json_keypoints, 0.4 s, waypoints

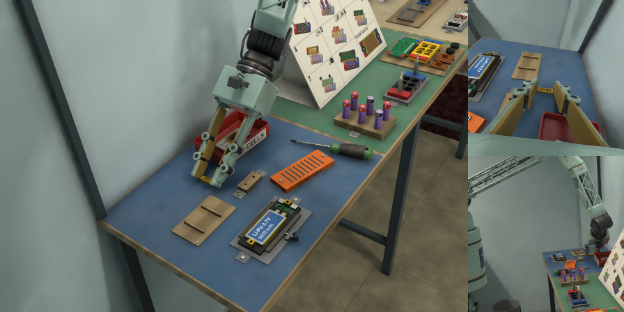R 802 5 34, -1 76 -65, 100 1 0, 44. Base. Camera 186 601 771, 52 -58 -63, -78 -61 -8
{"arm": {"points": [803.2, -86.5, 111.5, 770.5, 4.6, 33.6, 834.3, 5.1, 33.6]}, "base": [0.0, 0.0, 0.000]}

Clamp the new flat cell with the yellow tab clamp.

{"arm": {"points": [803.8, -85.8, 111.8, 776.7, 5.2, 33.8, 829.5, 5.6, 33.8]}, "base": [0.0, -0.4, 0.000]}
